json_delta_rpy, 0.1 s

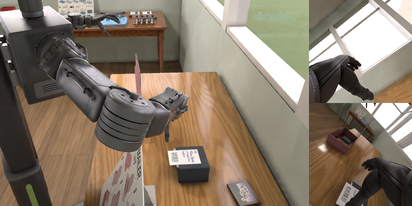R 355 -273 982, -1 1 -100, 54 84 0, 81, tips 12 -16 100, 18 95 101, 3 96 102, -11 96 98, -24 93 82. L 481 422 1143, 61 -48 -63, -58 27 -77, 73, tips 12 3 105, 18 -82 105, 3 -82 105, -10 -82 102, -23 -82 89. Base. Camera -75 -901 1567, 44 72 -53, 85 -52 -1

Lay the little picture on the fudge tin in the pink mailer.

{"right": {"position": {"x": 9.1, "y": -12.6, "z": -2.5}, "rotation": {"roll": -0.1, "pitch": -0.1, "yaw": -4.1}}, "left": {"grip": 0.91}}
